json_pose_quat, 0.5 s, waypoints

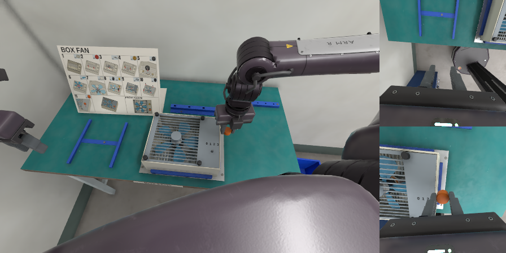R 360 -246 154, 0 0 -100, -25 -97 0, 27. L 397 283 297, 0 0 -100, -42 -91 -1, 33. Base. Camera 120 -22 651, 51 -17 -85, -32 -95 0
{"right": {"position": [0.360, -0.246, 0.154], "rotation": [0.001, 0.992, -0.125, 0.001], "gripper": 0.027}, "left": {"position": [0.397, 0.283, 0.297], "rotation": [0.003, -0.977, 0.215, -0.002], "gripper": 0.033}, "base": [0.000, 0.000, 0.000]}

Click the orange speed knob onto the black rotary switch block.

{"right": {"position": [0.311, -0.174, 0.147], "rotation": [0.001, 0.992, -0.129, 0.000], "gripper": 0.013}, "left": {"position": [0.397, 0.284, 0.297]}}
